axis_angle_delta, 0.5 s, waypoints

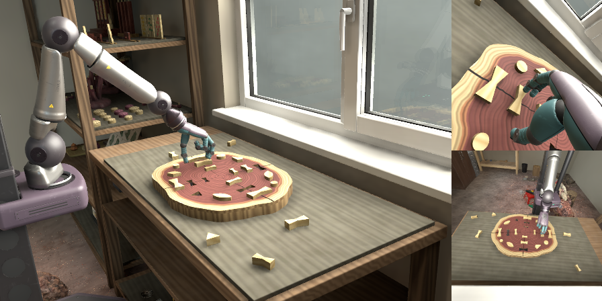R 524 -90 83, 0 -4 -100, 100 -8 0, 66, tips 15 6 125, 24 87 126, 6 87 125, -10 41 62, -21 39 57. Base. Camera -97 -1412 582, 46 83 -31, 86 -50 -6

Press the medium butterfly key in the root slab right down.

position: -1.8 -0.4 -1.0; rotation: -0.99 -0.10 0.04 1.5; gripper: 6.7; thumb: 0.0 0.0 0.0; index: 0.0 0.0 0.0; middle: 0.0 0.0 0.0; ring: 0.0 0.0 0.3; little: 0.0 0.0 0.3
base: 0.0 0.0 0.0
